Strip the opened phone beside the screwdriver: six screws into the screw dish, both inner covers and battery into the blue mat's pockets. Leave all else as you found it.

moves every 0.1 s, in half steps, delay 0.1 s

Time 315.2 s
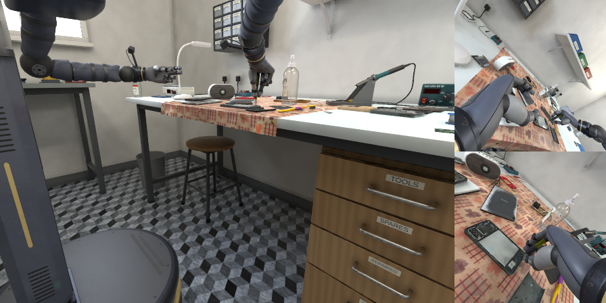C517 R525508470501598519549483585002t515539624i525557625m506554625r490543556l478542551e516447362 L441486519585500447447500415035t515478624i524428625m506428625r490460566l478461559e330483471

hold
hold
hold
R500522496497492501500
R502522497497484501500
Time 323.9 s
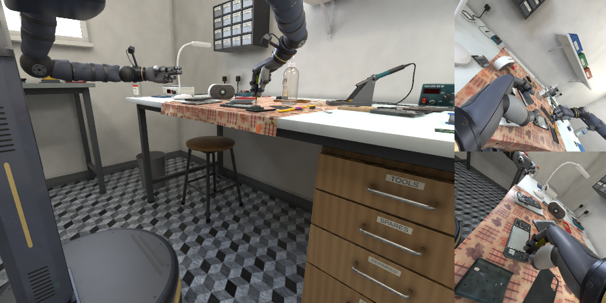C517 R527508471486599508443485581000t516541624i525559627m505547622r490543556l478542551e517442382 L441486519585500447447500415035t515478624i524428625m506428625r490460566l478461559e330483471

hold
hold
hold
hold
hold
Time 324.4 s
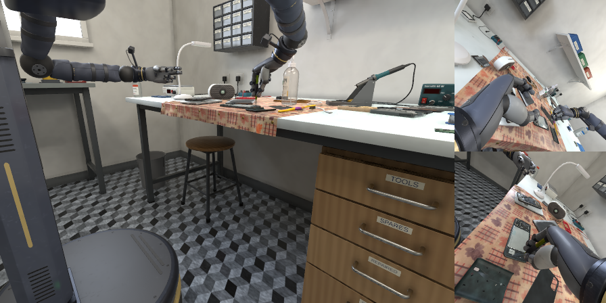C517 R527508471486599508443485581000t516541624i525559627m505547622r490543556l478542551e517442382 L441486519585500447447500415035t515478624i524428625m506428625r490460566l478461559e330483471

hold
hold
hold
Rt500508497i498492497m501504501r500499502l501499503
Rt500497499i499500498m501511502r500498507
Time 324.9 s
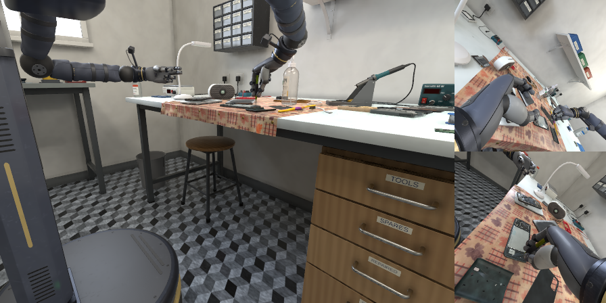C517 R527508471486599508443485581000t516541624i525559627m505547622r490543556l478542551e517442382 L441486519585500447447500415035t515478624i524428625m506428625r490460566l478461559e330483471

Rt499490501i499504499m501515503r500497508l500499505
Rt499489501i499503499m501516504l500499504
Ri499502499m501514503r500499504
Rt500497500l500500502
Rm499500500l500500502
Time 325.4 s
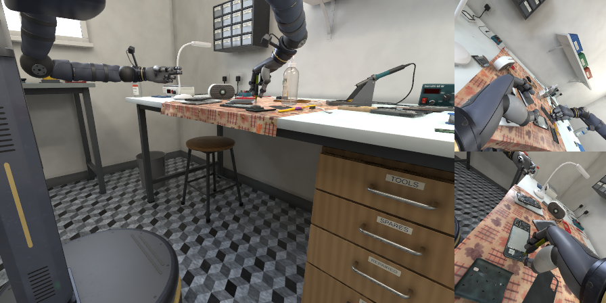C517 R527508471487599509443485581018t515531625i524563625m507564626r490540565l478540556e517442382 L441486520585500447447500415035t515478624i524428625m506428625r490460566l478461559e330483471

R500520496497510501500i500499500m500497500
R499522494496542500500e510492452
R495522492497570498500l500500501e517478425
R493520488498564499500m500499500
R494520491499542502500
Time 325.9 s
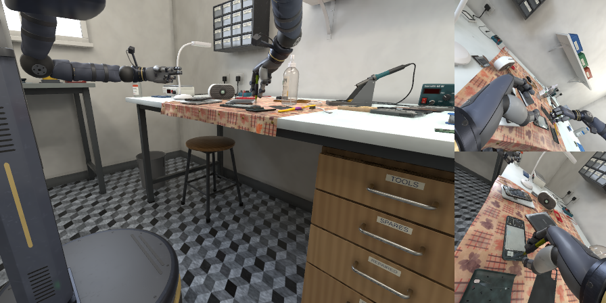C517 R527508471490599511469486594018t515530624i524563625m507564626r490540566l478540558e519439373 L441486520585500447447500415035t515478624i524428625m506428625r490460566l478461559e330483471

R497520498499530502500i500499500l501499501e508474491
R498520499497528501500e511462502
R499520494497528501500e510460506
R498522492497528501500e506472509
R495522492497526501500e502490501
